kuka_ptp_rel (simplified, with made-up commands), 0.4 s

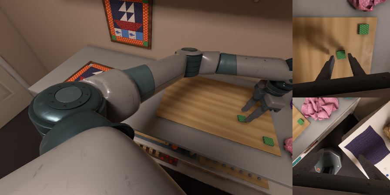R joints 105 68 -80 123 -72 106 -102, 452 -367 274, 0 0 -100, -32 -95 0, 128. L joints 76 12 -76 74 74 -97 8, 687 28 54, -1 0 -100, -78 -63 0, 49. Torso joints 660. Base. Head 52 50. Camera 103 59 581, 39 51 -77, 79 -61 0

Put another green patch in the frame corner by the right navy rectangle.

L: PTP_REL {A1 -0.93, A2 -0.12, A3 -0.40, A4 -0.52, A5 -0.75, A6 0.97, A7 -0.36}
